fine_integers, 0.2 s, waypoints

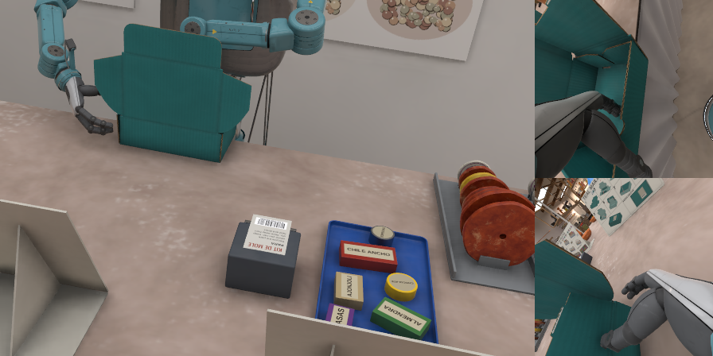R 549 -172 78, -6 98 -17, 88 -3 -48, 78, tips 15 0 124, 21 93 125, 4 93 125. L 411 0 39, -19 44 -88, -76 50 42, 96, tips 16 12 123, 21 -95 126, 4 -106 125. Base. Camera 1910 324 747, -87 -6 -50, -14 98 12
54870,-17211,7770,-15216,-9531,-7330,7751,1520,45,12414,2133,9252,12520,440,9341,12513,41143,-19,3939,-13560,27022,7665,9600,1564,1230,12295,2072,-9544,12641,399,-10642,12507,0,0,0

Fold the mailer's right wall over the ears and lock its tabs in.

55313,-16478,7718,-14230,-10562,-6205,7546,1534,142,12422,2138,9271,12523,440,9308,12512,40837,485,3159,-13553,27046,8269,9600,1560,1248,12336,2216,-9517,12659,415,-10621,12541,1,-2,0
